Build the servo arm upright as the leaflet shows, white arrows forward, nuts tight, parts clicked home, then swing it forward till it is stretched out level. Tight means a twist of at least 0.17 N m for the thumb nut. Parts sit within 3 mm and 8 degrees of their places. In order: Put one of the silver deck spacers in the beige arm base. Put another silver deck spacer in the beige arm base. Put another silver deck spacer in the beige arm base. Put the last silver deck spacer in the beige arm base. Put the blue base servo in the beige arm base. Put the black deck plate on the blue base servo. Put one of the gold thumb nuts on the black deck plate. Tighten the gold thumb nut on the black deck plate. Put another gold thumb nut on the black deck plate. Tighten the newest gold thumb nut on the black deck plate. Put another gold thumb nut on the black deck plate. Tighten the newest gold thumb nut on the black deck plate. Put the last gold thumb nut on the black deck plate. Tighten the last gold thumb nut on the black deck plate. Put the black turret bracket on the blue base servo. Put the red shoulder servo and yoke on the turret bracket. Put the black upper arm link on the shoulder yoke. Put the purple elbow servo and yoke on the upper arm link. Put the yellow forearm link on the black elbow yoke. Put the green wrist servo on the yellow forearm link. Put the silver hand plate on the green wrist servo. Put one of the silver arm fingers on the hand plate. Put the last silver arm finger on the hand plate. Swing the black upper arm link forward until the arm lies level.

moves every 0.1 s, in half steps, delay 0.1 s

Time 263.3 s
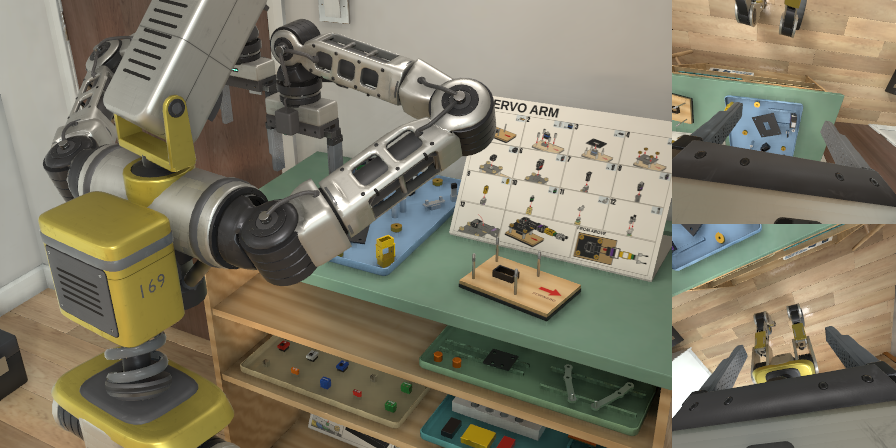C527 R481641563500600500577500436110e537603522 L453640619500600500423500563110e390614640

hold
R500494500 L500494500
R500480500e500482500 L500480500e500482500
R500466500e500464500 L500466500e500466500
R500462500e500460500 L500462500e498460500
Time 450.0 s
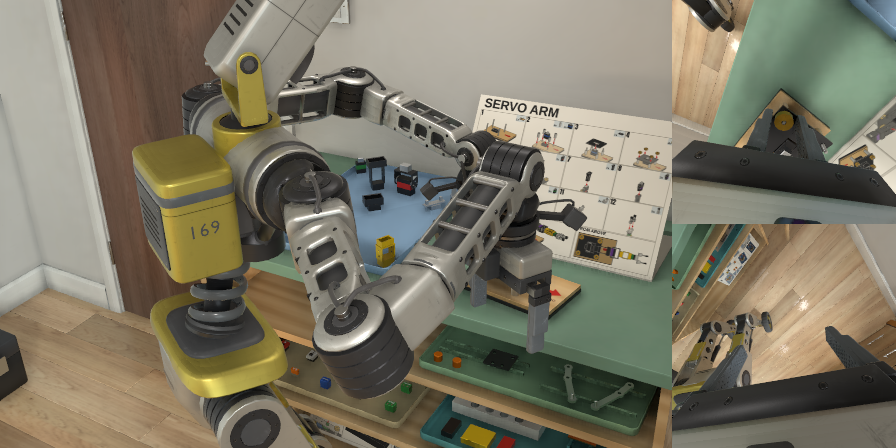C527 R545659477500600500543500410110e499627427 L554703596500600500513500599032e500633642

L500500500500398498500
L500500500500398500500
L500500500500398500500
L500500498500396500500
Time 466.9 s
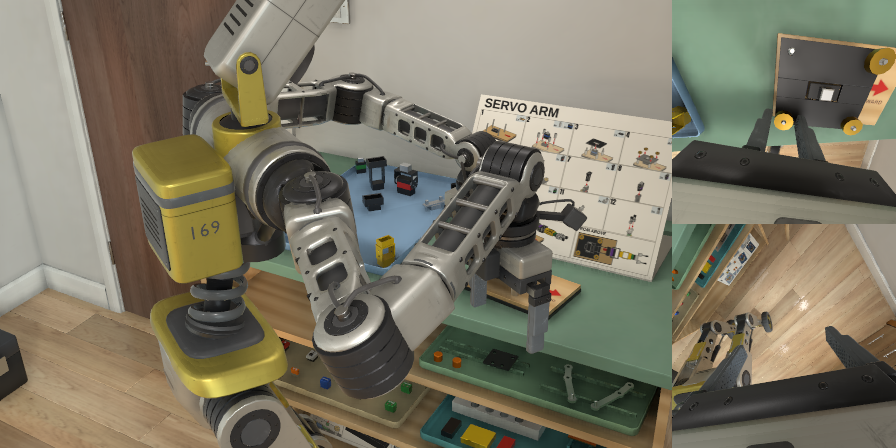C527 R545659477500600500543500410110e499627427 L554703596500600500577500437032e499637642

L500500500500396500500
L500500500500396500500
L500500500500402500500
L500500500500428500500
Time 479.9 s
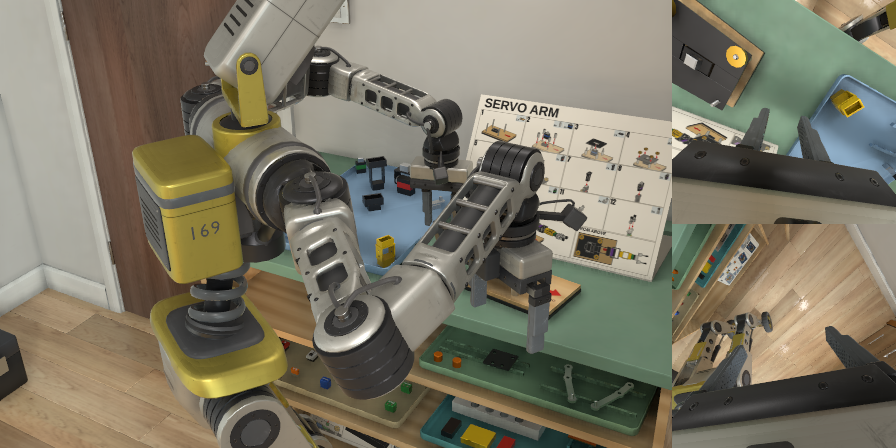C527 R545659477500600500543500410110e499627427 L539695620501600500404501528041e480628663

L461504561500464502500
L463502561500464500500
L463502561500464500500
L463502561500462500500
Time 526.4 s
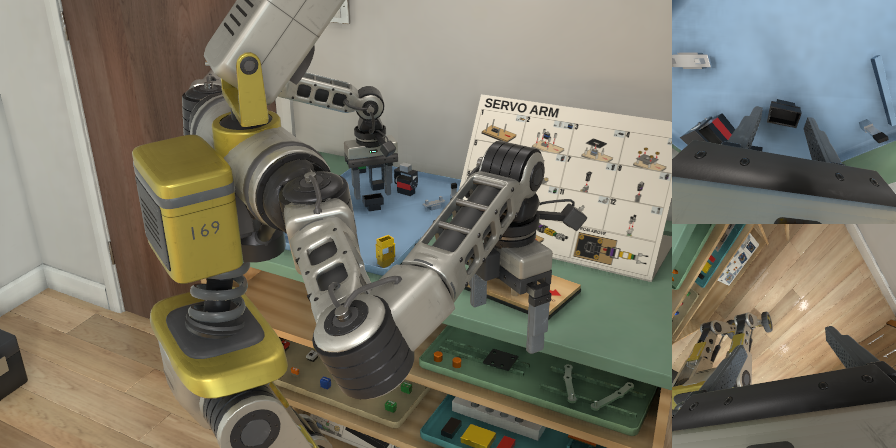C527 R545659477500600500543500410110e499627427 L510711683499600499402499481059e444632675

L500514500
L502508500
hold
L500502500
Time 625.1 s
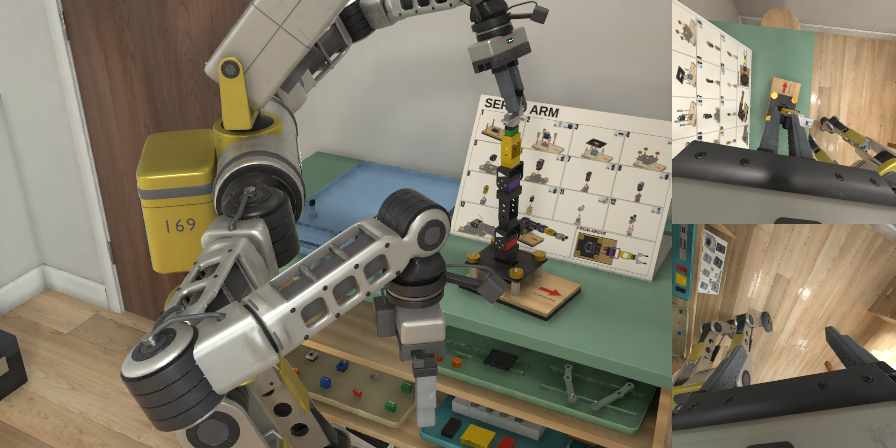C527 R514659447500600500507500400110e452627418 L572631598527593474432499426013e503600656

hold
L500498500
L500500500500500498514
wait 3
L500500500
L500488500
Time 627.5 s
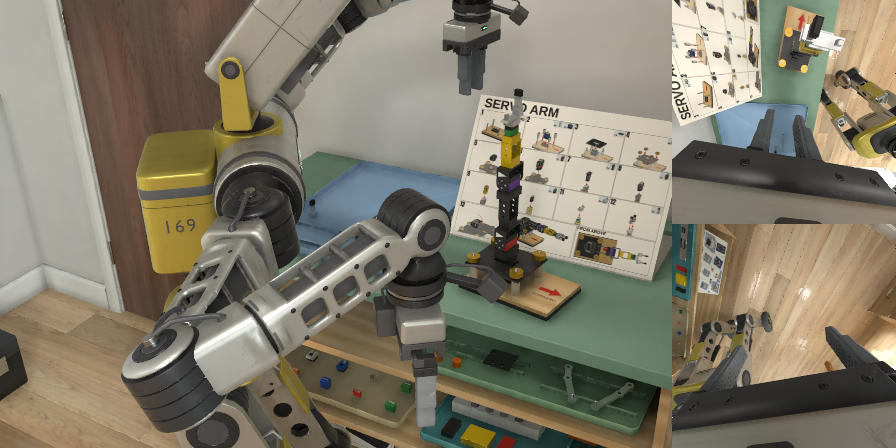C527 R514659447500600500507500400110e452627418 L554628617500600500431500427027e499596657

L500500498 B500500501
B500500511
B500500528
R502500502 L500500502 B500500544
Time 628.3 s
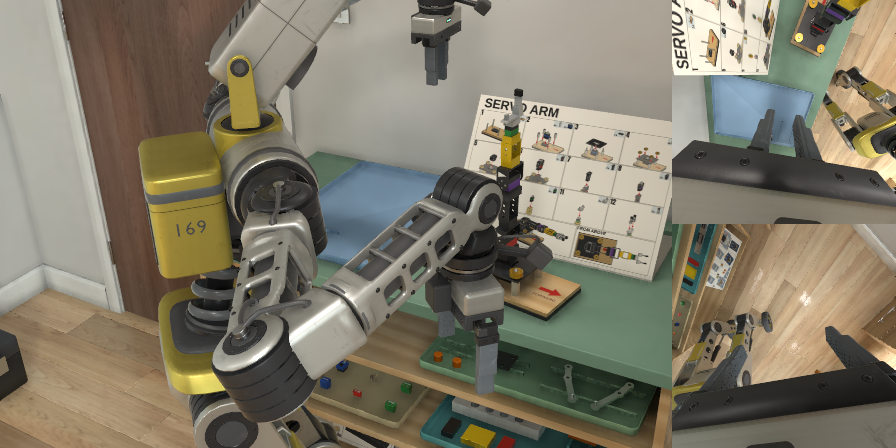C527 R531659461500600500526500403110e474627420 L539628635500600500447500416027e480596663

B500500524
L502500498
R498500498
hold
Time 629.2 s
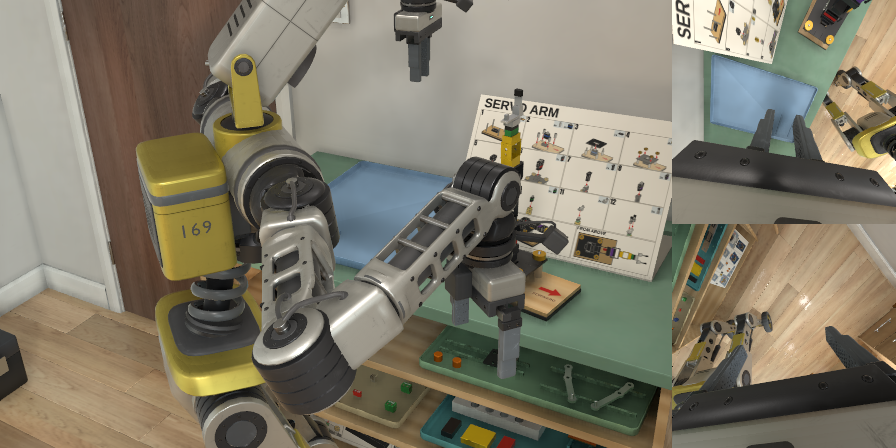C527 R536659466500600500532500405110e484627422 L533628640500600500452500412027e469596666

L466542521
L453560529500502500500
L444570536500504500500
L440574537500506500500
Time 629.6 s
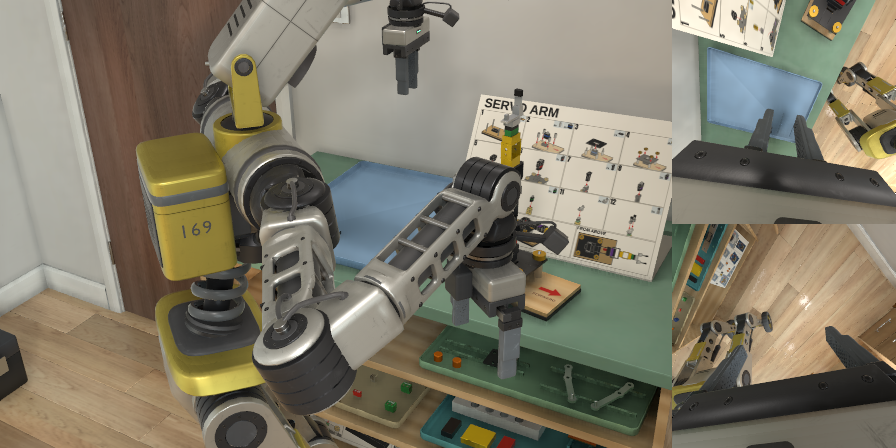C527 R536659466500600500532500405110e484627422 L525639645500600500450500413030e459605672

L438576537
L440574537500504500500
L440574537
L440576537500504502500
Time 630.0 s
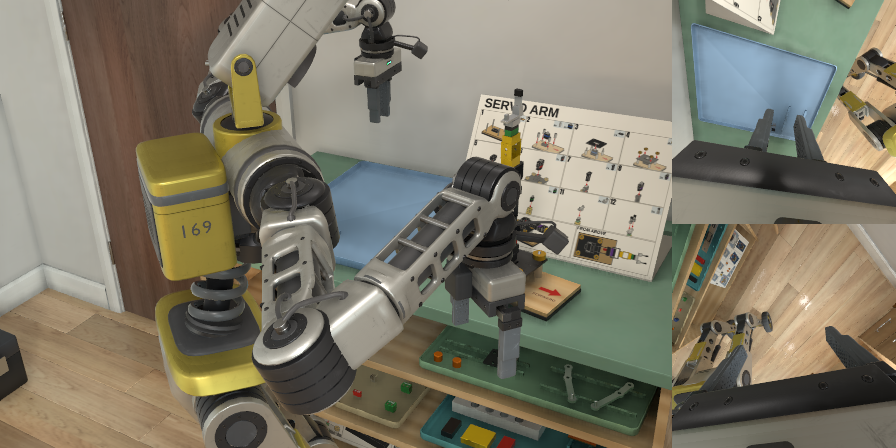C527 R536659466500600500532500405110e484627422 L511655653500600500447500415030e442616676

L440576537500504502500
L440576537500504500500
L440574537500504500500
L438574537500504500500
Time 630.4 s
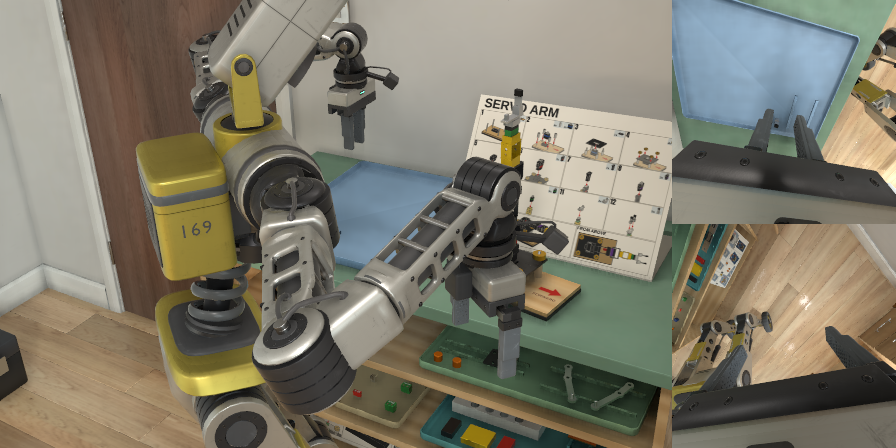C527 R536659466500600500532500405110e484627422 L498673662500600500445500417030e425626674

L440574537500504500500e429534473
L440574537500504500500
L444572536500504500500
L447568532500504500500
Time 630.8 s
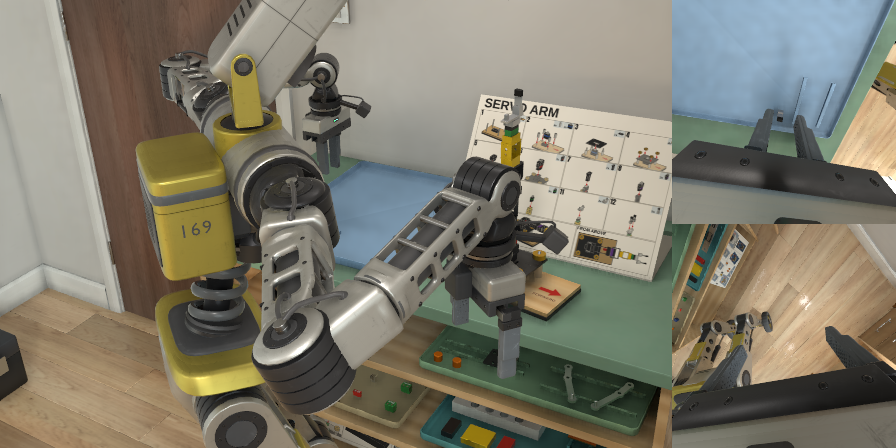C527 R536659466500600500532500405110e484627422 L486687669500600500442500418030e414631669

L462552525
L476536515502502500500
L489524506
L498516502
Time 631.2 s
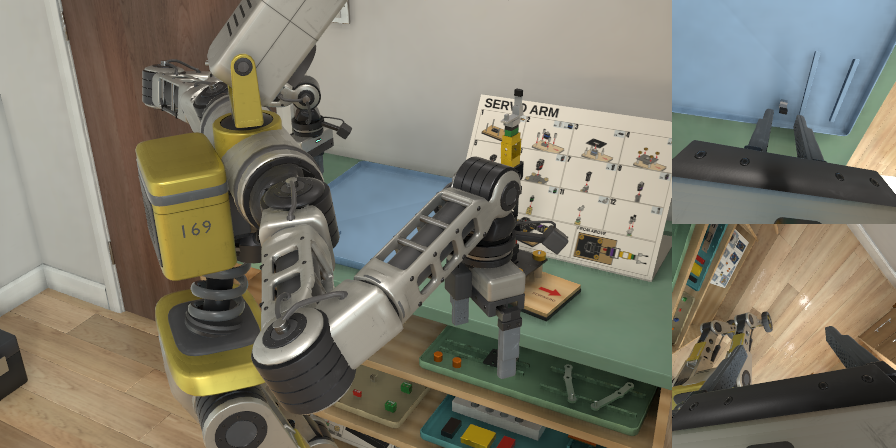C527 R536659466500600500532500405110e484627422 L477700675500600500440500420030e406633665

L500508500
L500504500
hold
hold
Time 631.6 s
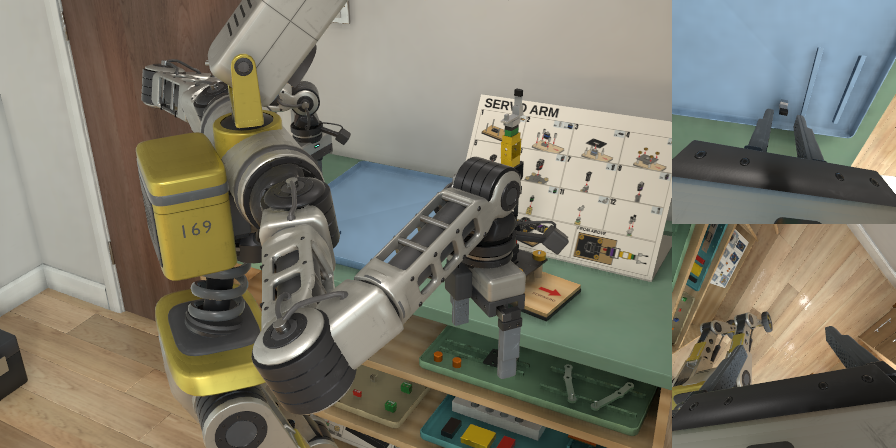C527 R536659466500600500532500405110e484627422 L476702675500600500440500420030e406633665

hold
L500510502e502506500
L500524502498498500500e506504503
L500540502e509498505
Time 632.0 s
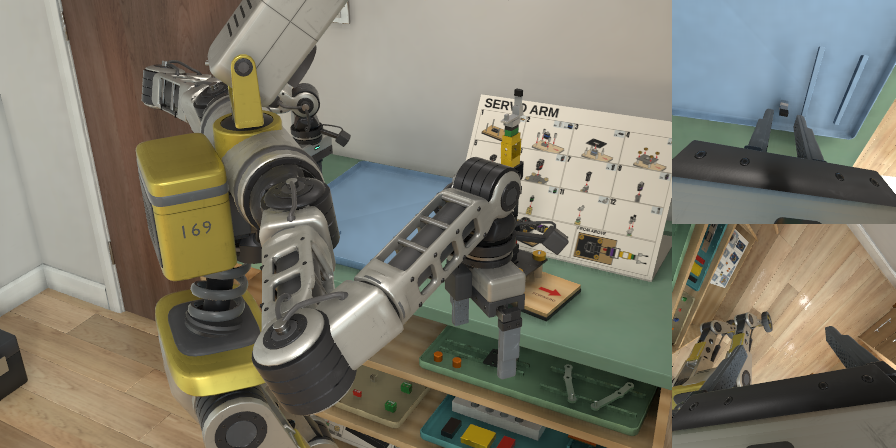C527 R536659466500600500532500405110e484628422 L476704675500600500441500419030e407633665

L500552500500500500500e517490511
L500544502e517486511
L498532500
L500520500
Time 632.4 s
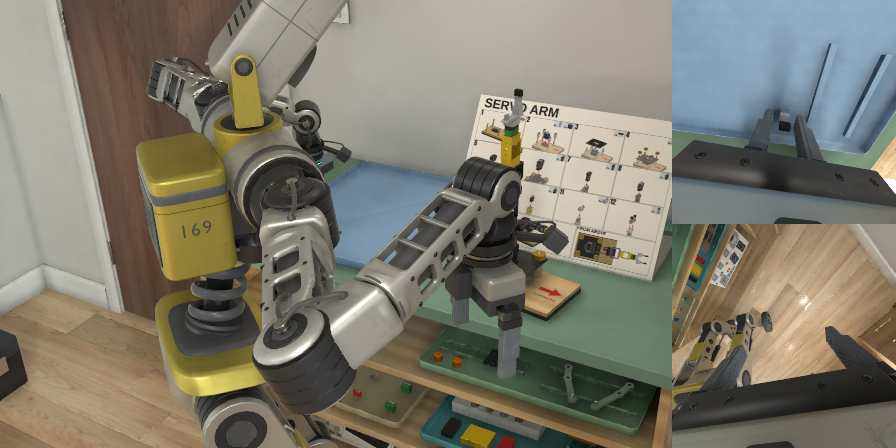C527 R536659466500600500532500405110e484627422 L476714675500600500441500419030e410631668

L500510500
L500506500e505490505
hold
hold
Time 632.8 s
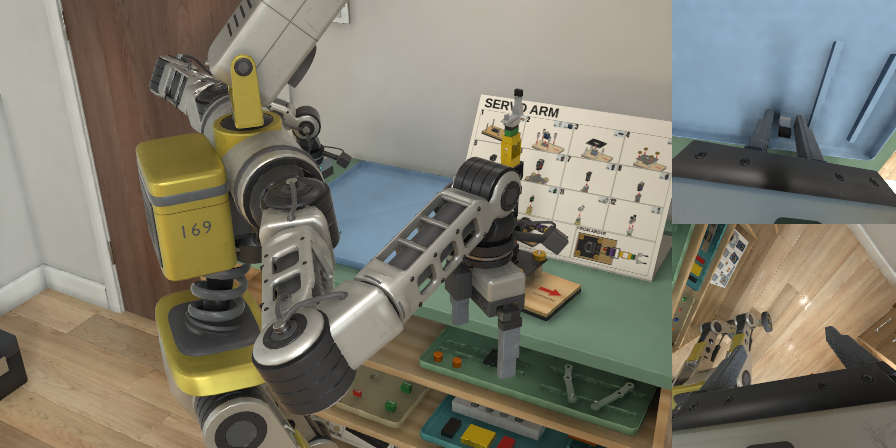C527 R536659466500600500532500405110e484627422 L476716675500600500441500419030e412630668

hold
L500500500500500500470
hold
hold
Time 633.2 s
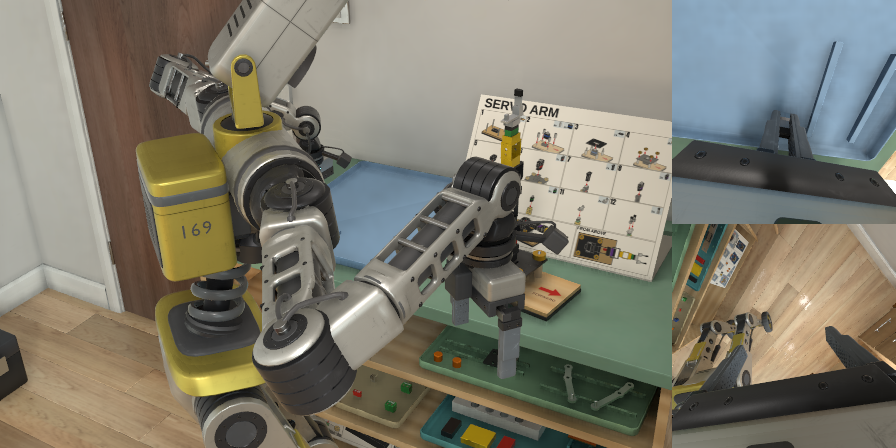C527 R536659466500600500532500405110e484627422 L476716675500600500441500419013e412630668

hold
L500492500
L500480500
L505456497500498500500
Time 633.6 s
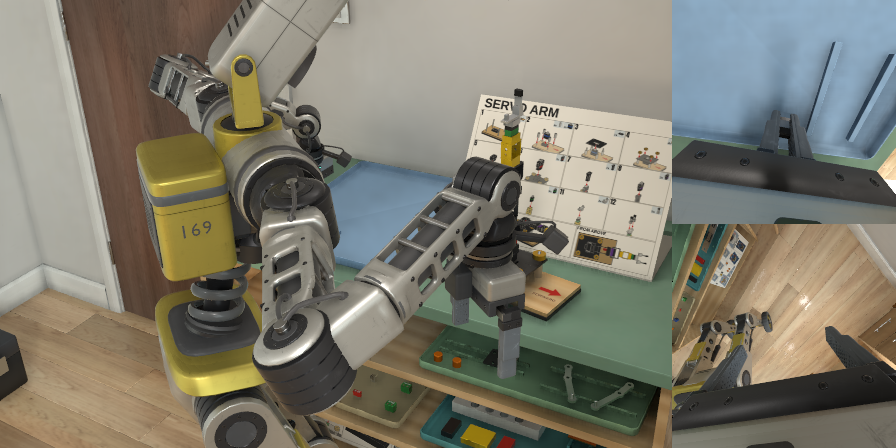C527 R536659466500600500532500405110e484627422 L476713675500600500441500419013e411630668

L510430489500496500500
L524422477500488500500
L542428460500480502500
L556434448500474502500
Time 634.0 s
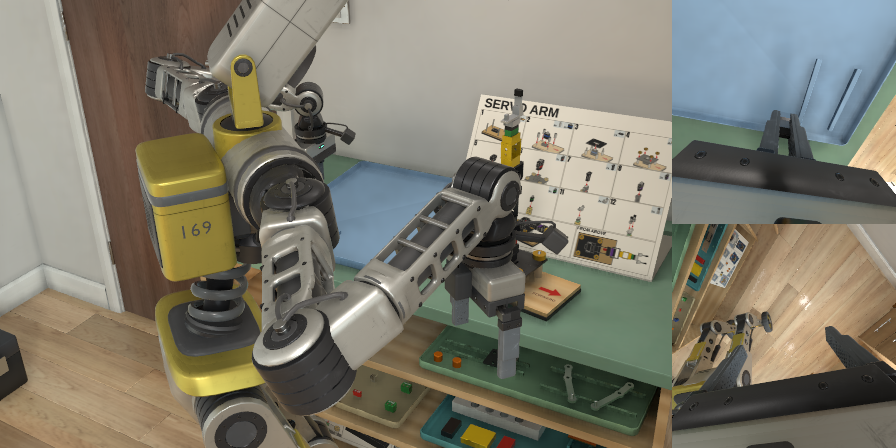C527 R536659466500600500532500405110e484627422 L482698670500600500448500414013e411629668

L561436442500472500500
L563436441500470500500
L563438441498470500500
L563440441498470500500
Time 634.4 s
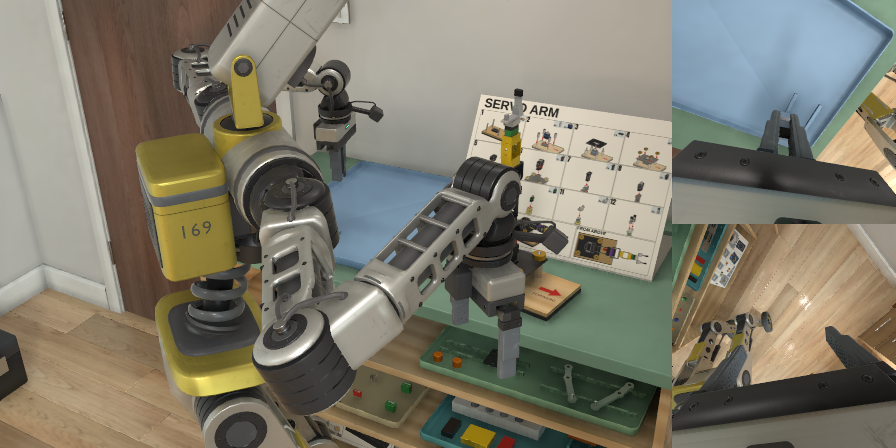C527 R536659466500600500532500405110e484627422 L494685659500600500466500406013e421627673

L563438443500470500500e583470514
L563438443500470500500e588460509
L563438441500470500500
L562438440500470500500
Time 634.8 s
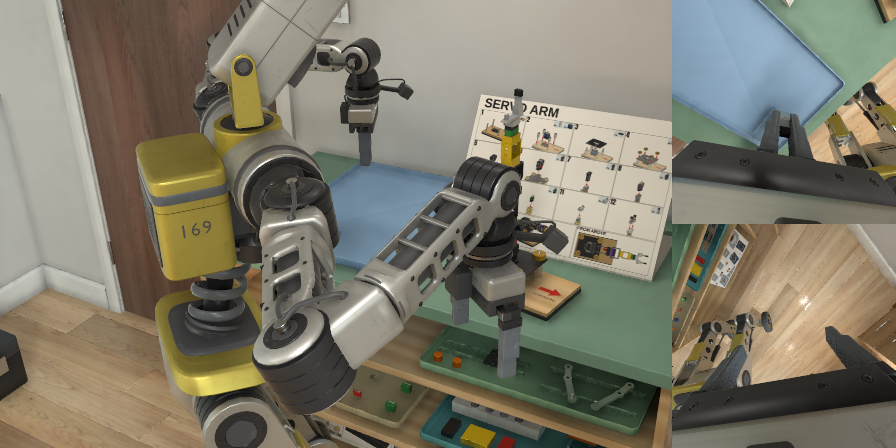C527 R536659466500600500532500405110e484627422 L510669644500600500491500400013e446618676

L563438441498470500500
L563438443498470500500
L563438443500470498500
L562438440500470500500
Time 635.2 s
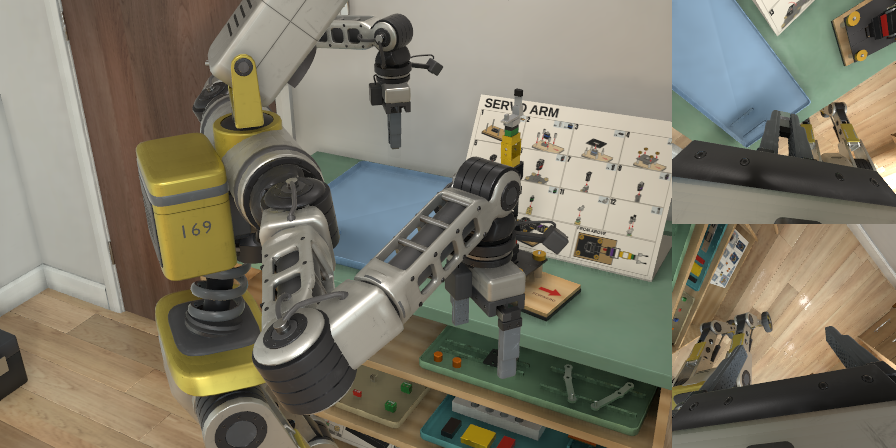C527 R536659466500600500532500405110e484627422 L524655631500600500514500401013e465609672

L563438441500470500500e575448457
L563438441500472500500
L563438443500472498500
L563438443500470498500
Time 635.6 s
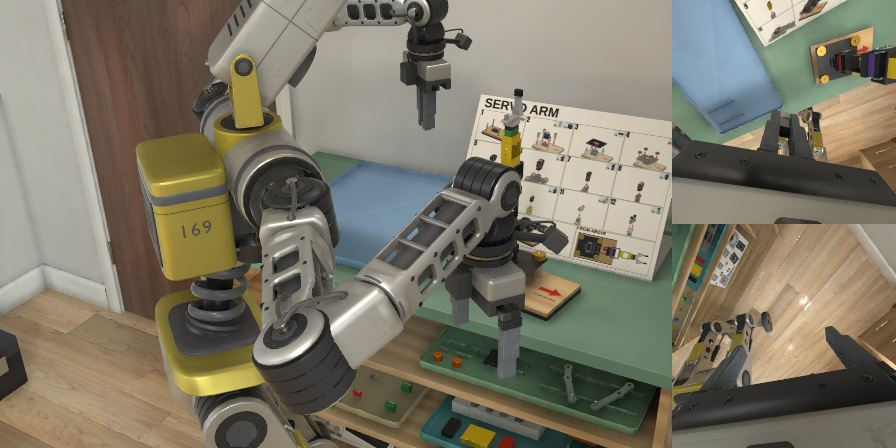C527 R536659466500600500532500405110e484627422 L538641618500600500536500407013e482598661

L563438441500470500500
L562438440500470500500
L561438442500470498500
L561438444500472498500
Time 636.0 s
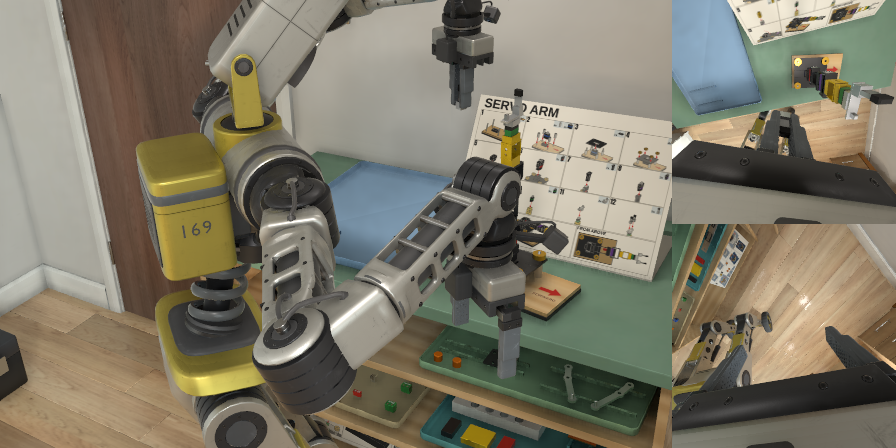C527 R536659466500600500532500405110e484627422 L552627605500600500557500418013e495590645

L561442444500472498500
L554456449500476498500
L542478462500480498500
L528504476500486500500
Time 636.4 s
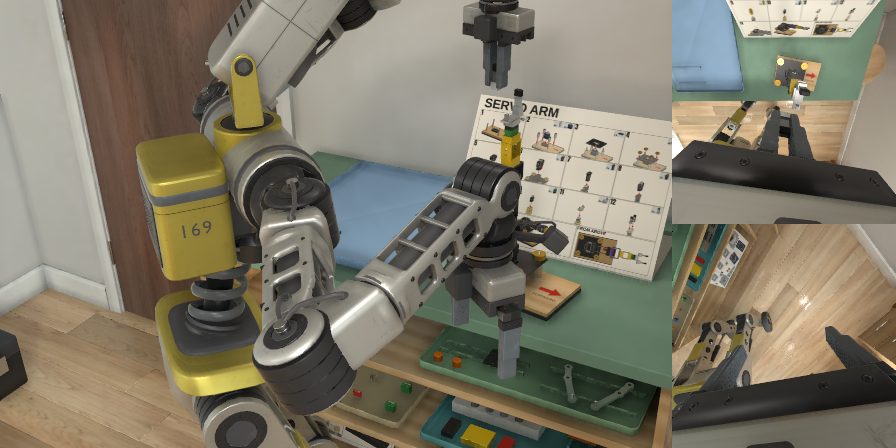C527 R536659466500600500532500405110e484627422 L564618594500600500571500430013e503586626

L516526488500492500500
L509530495
L502522498
L500512500
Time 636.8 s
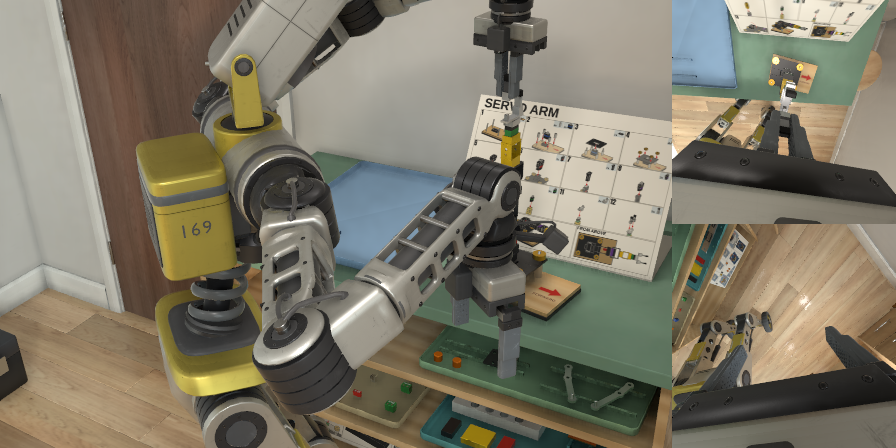C527 R536659466500600500532500405110e484627422 L566623592500600500574500433013e505588625

L500506500
hold
hold
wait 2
L498510500
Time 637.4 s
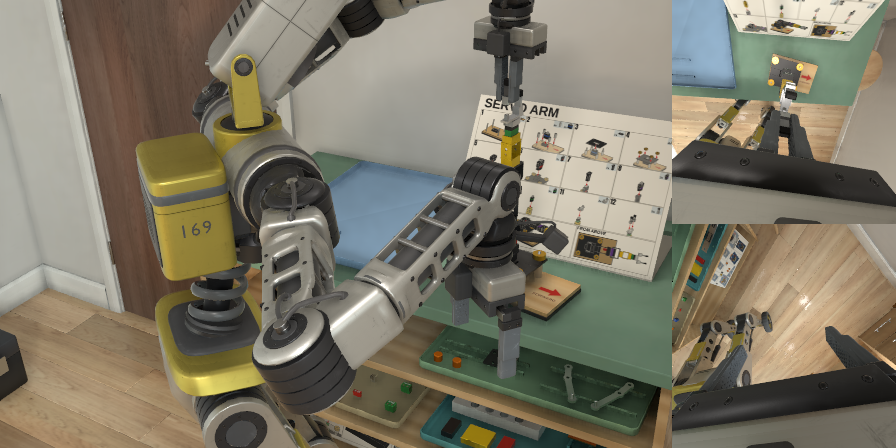C527 R536659466500600500532500405110e484627422 L566624592500600500574500432013e505589625

L496518497
L498522498
L500520498498502500500
L500516500
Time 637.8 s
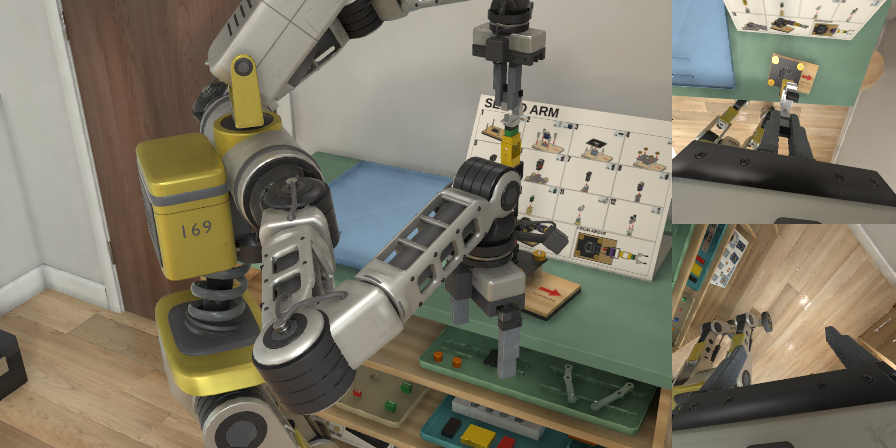C527 R536659466500600500532500405110e484627422 L566628592500600500574500432013e505590628

L500514500500500500500
L500514500
L500516500
L500512500
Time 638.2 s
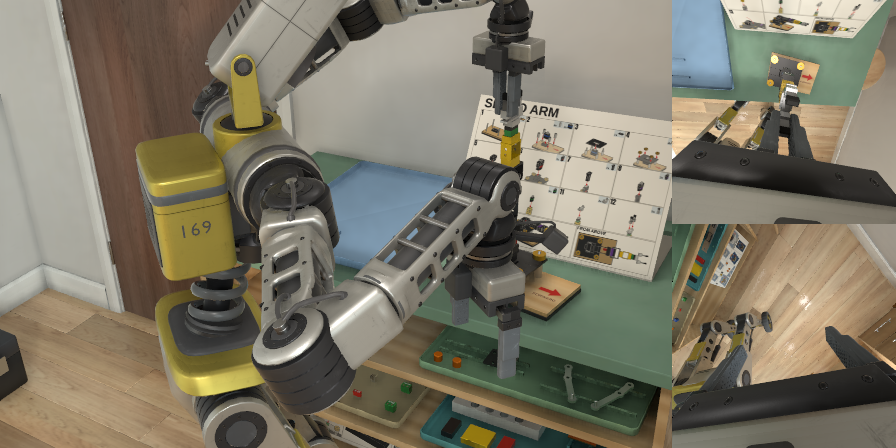C527 R536659466500600500532500405110e484627422 L566631592500600500573500432013e506591629

L500514500
hold
hold
L502510500
L502506500
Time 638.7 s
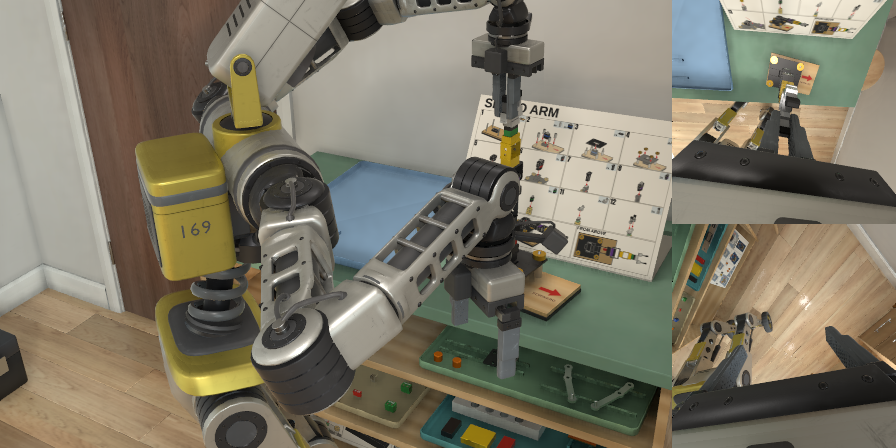C527 R536659466500600500532500405110e484627422 L566631592501600500573499432013e506591629

L500502500
L500498500
hold
hold
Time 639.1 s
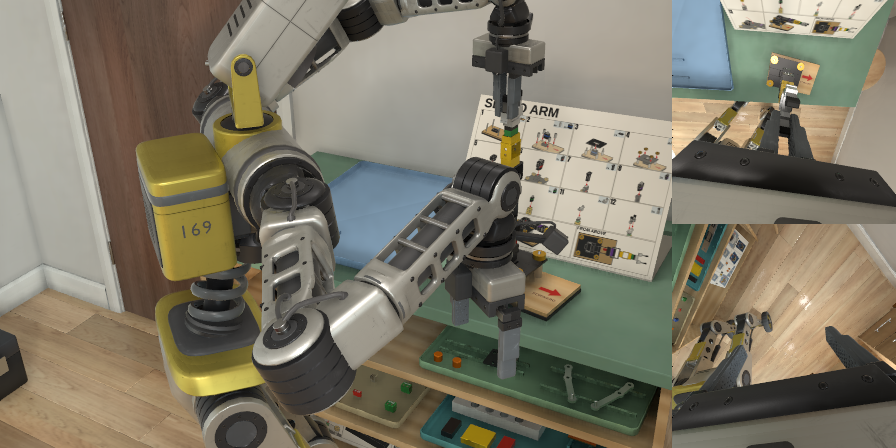C527 R536659466500600500532500405110e484627422 L566631592500600500573500432013e506592629

hold
hold
L500496500
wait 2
L498498500
L498500500500500500515
hold
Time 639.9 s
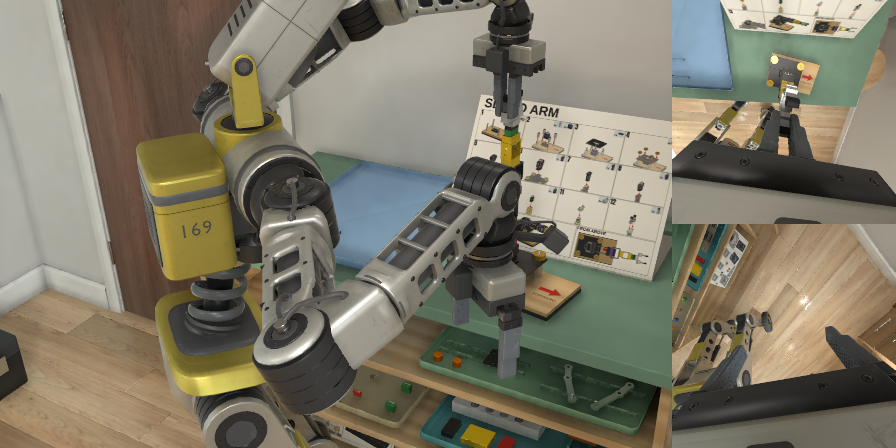C527 R536659466500600500532500405110e484627422 L566631592500600500573500432013e506591629

hold
hold
L500498500
L500488500
L500472500
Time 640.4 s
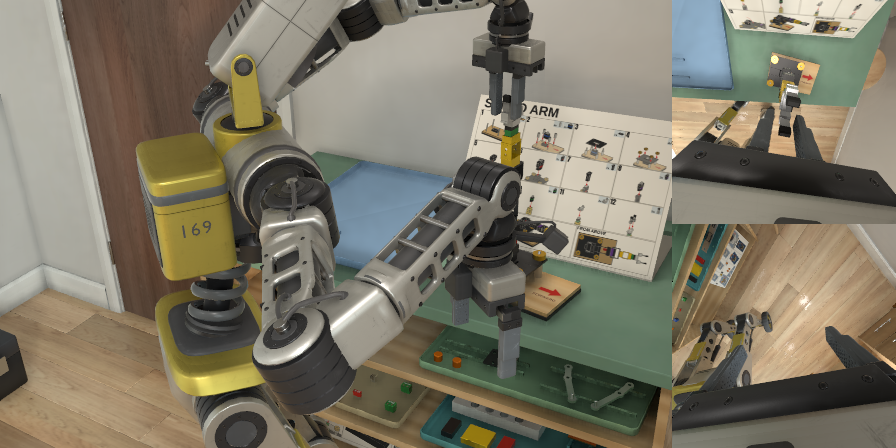C527 R536659466500600500532500405110e484627422 L566630592500600500573500432028e506591628

L500450500498500498500
L495438503
L488454514493500493500
L480478527488500486500
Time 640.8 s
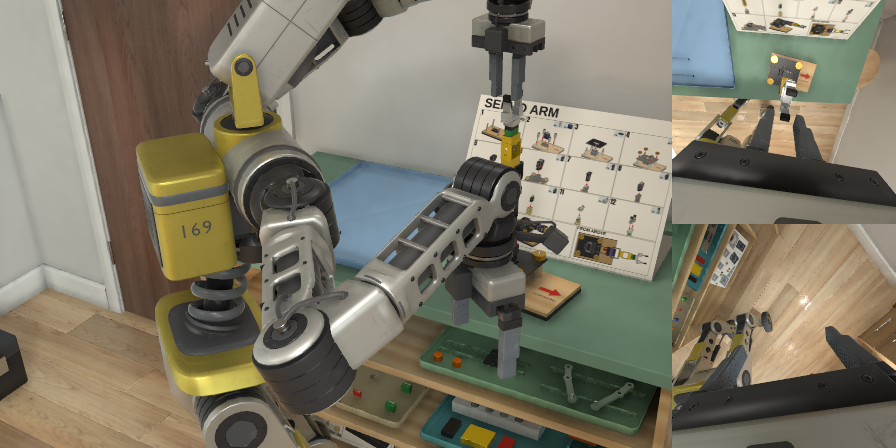C527 R536659466500600500532500405110e484627422 L565619592502600498573498432028e503587628

L472498540483500481500e448500589
L467510542479500479472
L472524536479500479500
L482536528479500479500
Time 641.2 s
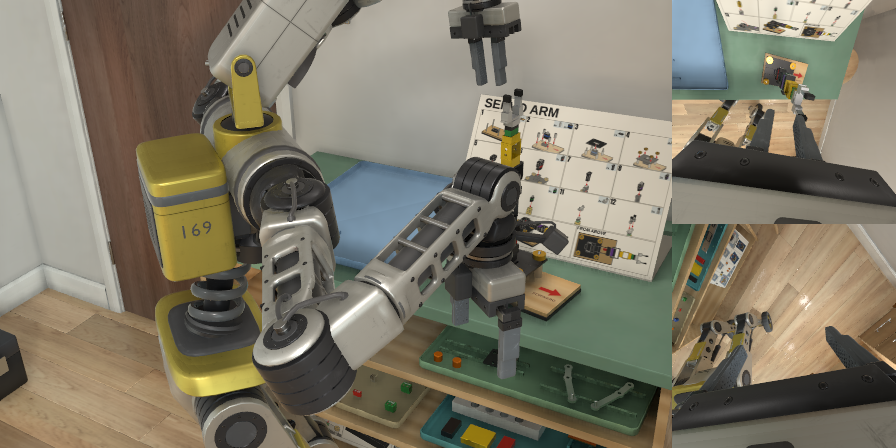C527 R536659466500600500532500405110e484628422 L559619600515598487572480433016e494588644

L494554515479500479500
L501566504479500479500
L506574499477500478500
L508576499477500476500
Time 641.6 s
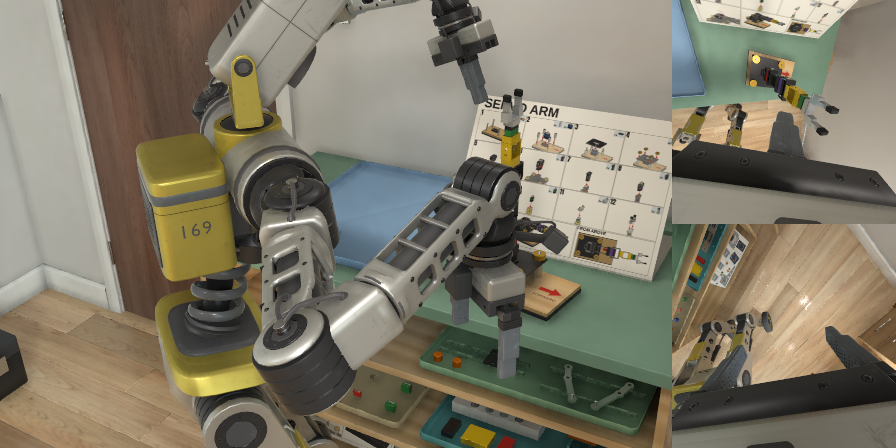C527 R536659466500600500532500405110e484627422 L558632603533589470566455439000e482602662

L508576499479500477500
L507576497479500477500
L507576497479500477500
L506574499479500479500e468552522
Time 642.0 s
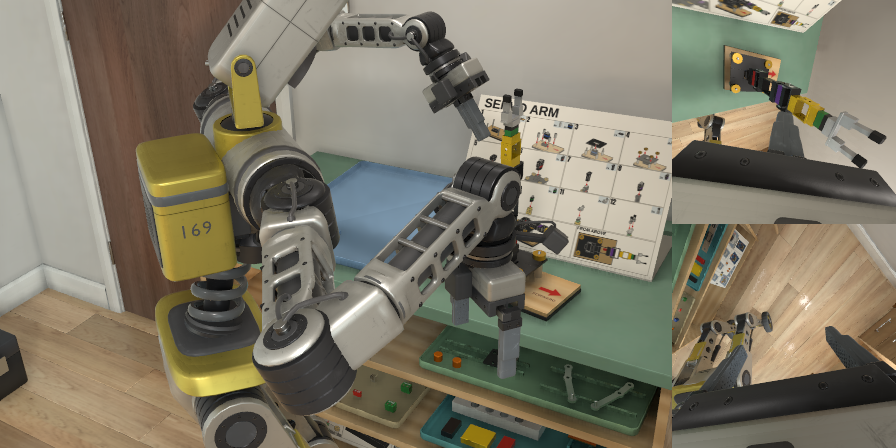C527 R536659466500600500532500405110e484627422 L559650603548576456556435448000e474616670

L506568499481500481500e473548516
L506558499483500481500e478542511
L504542501488500486500
L502526500491500491500
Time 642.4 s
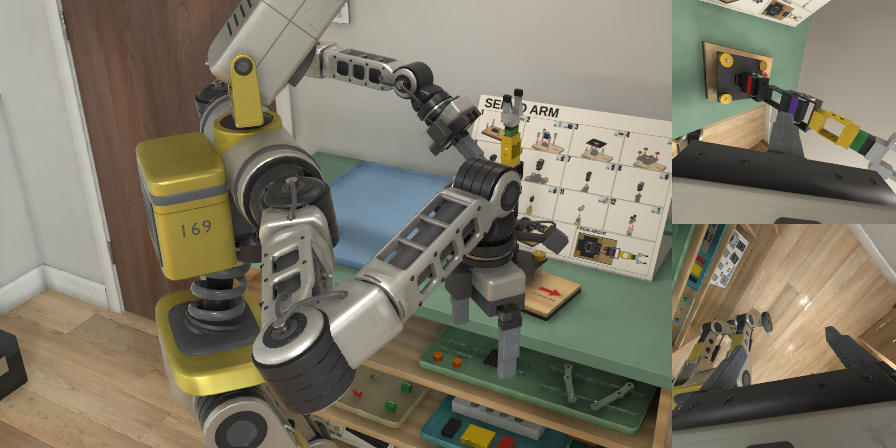C527 R536659466500600500532500405110e484628422 L561664603558561447545421458000e469625673

L502516500
L502510500498500498500
L500504500498500498500
hold
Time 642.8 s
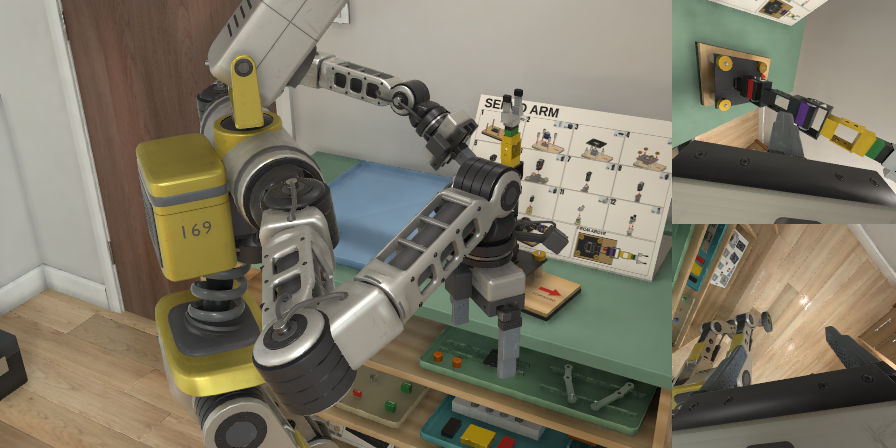C527 R536659466500600500532500405110e484627422 L561667602560557444542418461000e468627673

L500502500
hold
hold
hold
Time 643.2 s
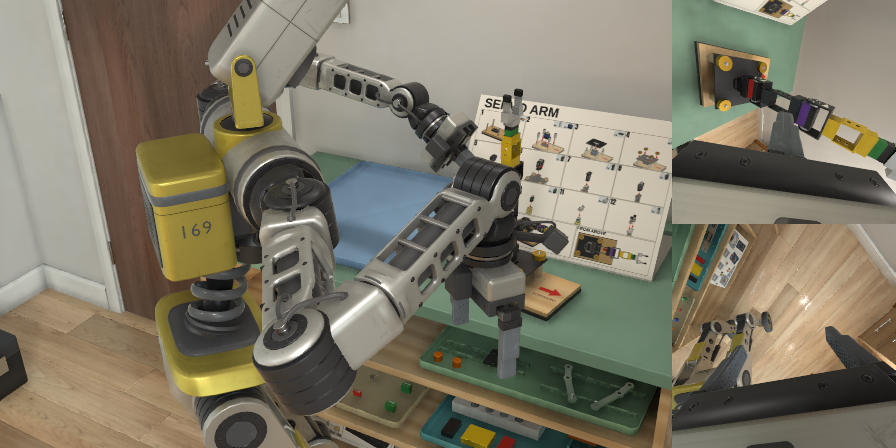C527 R536659466500600500532500405110e484627422 L561667602560557444542418461000e468627673

L507504493
L514508486
L521512483502500502500
L523510479503500505500
